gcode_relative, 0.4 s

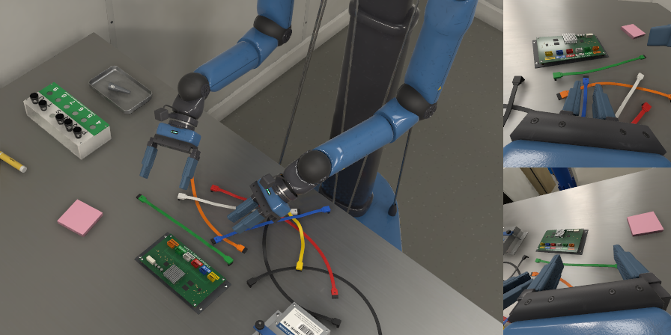R 582 -196 104, 82 20 -54, 15 -98 -14, 94. L 558 -9 46, 68 -48 -56, -58 -82 0, 25. Camera 1510 569 1589, -55 -32 -77, -54 84 4

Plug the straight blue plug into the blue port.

T2 G91 G1 X29.5 Y-22.7 Z-19.0 A0.0 B0.4 C0.0 S24.6
